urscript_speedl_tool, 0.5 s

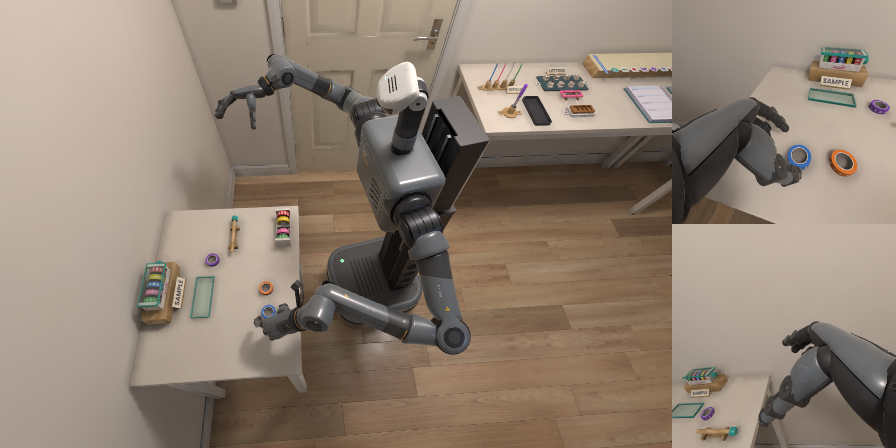R -307 818 879, -28 61 -74, -96 -21 20, 96, tips 17 -13 122, 29 106 124, 6 107 125, -18 107 121. L -166 1040 293, -28 83 49, 81 -8 59, 37, tips 16 -10 123, 27 -83 125, 6 -43 75, -13 -40 67. Base. Camera 1105, 3 86 51, 100 -3 0

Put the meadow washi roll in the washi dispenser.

speedl(in_tool([0.000, 0.000, 0.000, 0.00, 0.00, 0.00]), a=5) # right
rq_move(0) # right
set_thumb([0.000, 0.000, 0.000]) # right
set_index([0.000, 0.000, 0.000]) # right
set_middle([0.000, 0.000, 0.000]) # right
set_ring([0.000, 0.000, 0.000]) # right
speedl(in_tool([-0.021, -0.007, 0.020, -0.03, 0.12, -0.04]), a=5) # left
rq_move(157) # left
set_thumb([0.000, 0.000, 0.000]) # left
set_index([0.000, 0.000, 0.000]) # left
set_middle([0.000, 0.000, 0.000]) # left
set_ring([0.000, 0.000, 0.000]) # left
set_base([0.000, 0.000, 0.000])
